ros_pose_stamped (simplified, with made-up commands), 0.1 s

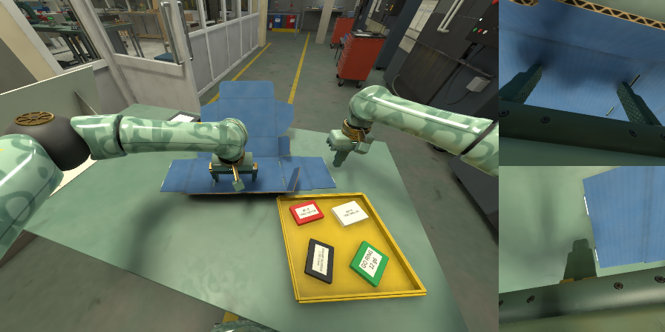R 583 -301 39, 0 0 -100, -2 100 0, 0. L 535 46 17, 26 0 -97, -2 100 0, 110. Base. Head 0 46. Camera 181 0 440, 69 0 -72, 0 -100 0
right_pose: {position: {x: 0.5834, y: -0.3007, z: 0.0390}, orientation: {x: 0.010, y: -1.000, z: 0.002, w: 0.001}}
right_gripper: {position: 0.0000}
left_pose: {position: {x: 0.5349, y: 0.0461, z: 0.0169}, orientation: {x: -0.008, y: 0.992, z: 0.000, w: 0.129}}
left_gripper: {position: 0.1097}
base: {forward: 0.0000, left: 0.0000, turn_left: 0.000}
head: {pan: -0.001, tilt: 0.803}

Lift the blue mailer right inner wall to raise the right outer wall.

right_pose: {position: {x: 0.5840, y: -0.3006, z: 0.0384}, orientation: {x: 0.010, y: -1.000, z: 0.002, w: 0.002}}
left_pose: {position: {x: 0.5353, y: 0.0463, z: 0.0113}, orientation: {x: -0.007, y: 0.992, z: -0.004, w: 0.128}}
head: {pan: 0.001, tilt: 0.803}
